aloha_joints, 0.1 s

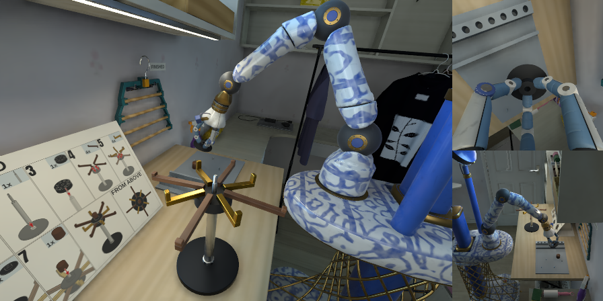R joints 16 23 15 111 -14 28 59, 563 -33 998, 33 -3 -94, 59 -77 23, 24, tips 0 -20 146, 17 9 146, -17 9 146. Torso joints 572. Base. Camera 278 676 1316, 24 -88 -41, -95 -30 9
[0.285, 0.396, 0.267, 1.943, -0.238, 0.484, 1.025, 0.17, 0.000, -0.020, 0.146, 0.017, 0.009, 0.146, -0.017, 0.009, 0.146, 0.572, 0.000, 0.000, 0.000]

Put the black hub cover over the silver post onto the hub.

[0.236, 0.280, 0.316, 2.044, -0.229, 0.465, 1.011, 0.06, 0.000, -0.012, 0.143, 0.005, 0.003, 0.140, -0.005, 0.003, 0.140, 0.572, 0.000, 0.000, 0.000]
